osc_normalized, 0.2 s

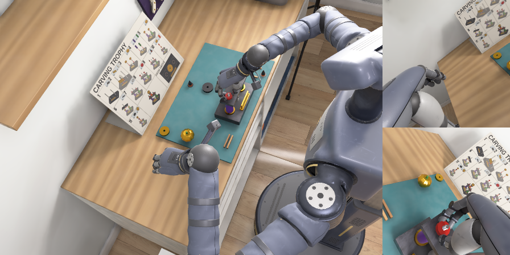R 463 -149 957, 0 2 -100, 88 48 1, 15, tips 10 31 123, 25 62 125, 4 61 125, -10 41 57, -21 41 52. L 449 241 1162, 0 0 -100, -100 0 0, 96, tips 15 12 123, 21 -106 124, 4 -106 125, -13 -107 122, -28 -104 102. Base. Camera 152 502 2114, 30 -36 -88, -90 -41 -13

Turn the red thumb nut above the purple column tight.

[-0.002, 0.002, 0.005, 0.002, -0.004, -0.323, 0.99, 0.009, 0.014, -0.011, 0.000, -0.008, -0.003, 0.000, 0.000, 0.000, 0.000, 0.000, 0.000, -0.003, 0.007, -0.007, 0.000, 0.000, 0.000, 0.000, 0.000, 0.000, -1.00, 0.000, 0.000, 0.000, 0.000, 0.000, 0.000, 0.000, 0.000, 0.000, 0.000, 0.000, 0.000, 0.000, 0.000, 0.000, 0.000, 0.000, 0.000]
